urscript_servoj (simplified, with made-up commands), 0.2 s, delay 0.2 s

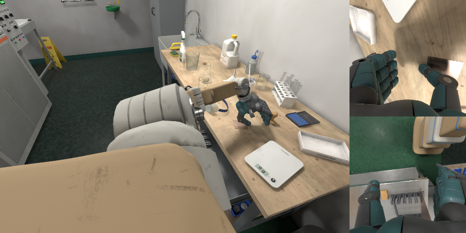R joints 6 64 142 -102 113 143, 289 -336 1108, 0 0 -100, 0 100 0, 156, tips 0 -96 181, 43 93 184, 14 93 184, -14 93 184, -43 93 184. L joints 19 55 51 -103 58 132, 584 649 950, 56 -14 -82, -79 21 -58, 60, tips 0 45 180, 43 -41 183, 14 -41 183, -14 -41 183, -43 -41 183. Torso joints 656. Camera 30 84 1561, 11 73 -67, 99 -16 0
right: servoj([0.1040, 1.1247, 2.4832, -1.7756, 1.9800, 2.4932])
right: rq_move(0)
right: set_thumb([0.000, -0.096, 0.181])
right: set_index([0.043, 0.093, 0.184])
right: set_middle([0.014, 0.093, 0.184])
right: set_ring([-0.014, 0.093, 0.184])
right: set_little([-0.043, 0.093, 0.184])
left: servoj([0.3334, 0.9530, 0.8957, -1.7933, 1.0139, 2.2989])
left: rq_move(158)
left: set_thumb([0.000, 0.045, 0.180])
left: set_index([0.043, -0.041, 0.183])
left: set_middle([0.014, -0.041, 0.183])
left: set_ring([-0.014, -0.041, 0.183])
left: set_little([-0.043, -0.041, 0.183])
set_torso([0.656])

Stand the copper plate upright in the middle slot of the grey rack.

right: servoj([0.1046, 1.1234, 2.4841, -1.7758, 1.9818, 2.4941])
left: servoj([0.3007, 0.9657, 0.9102, -1.7600, 1.0081, 2.2784])
left: rq_move(156)
